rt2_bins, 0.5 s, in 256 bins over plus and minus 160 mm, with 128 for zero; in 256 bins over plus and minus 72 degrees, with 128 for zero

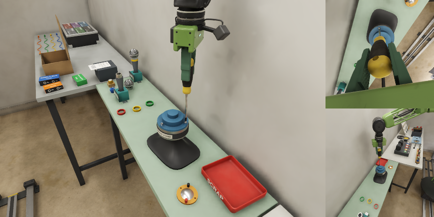R 993 -146 285, 0 0 -100, -100 -3 0, 32. Base. Camera 504 -286 530, 75 33 -57, 39 -92 -2

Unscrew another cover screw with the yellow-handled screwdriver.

0 128 129 128 128 128 51 255 128 128 128
